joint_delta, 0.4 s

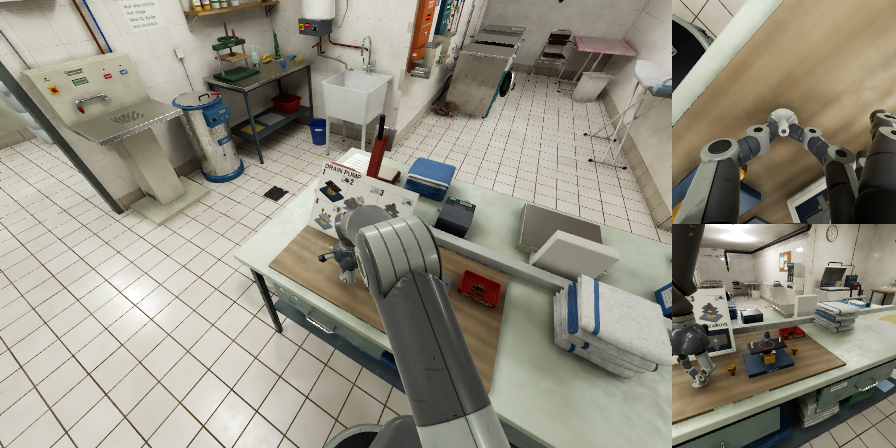R joints -64 55 -10 82 0 48 -20, 412 553 52, 3 5 -100, 54 84 6, 9, tips 0 -18 175, 30 114 165, 0 14 178, -30 114 165. Torso joints 884. Camera -1 213 874, 50 48 -72, 69 -72 0

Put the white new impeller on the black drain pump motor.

R493424478528483561471491t500508497i500489507m500486495r500488508 T498
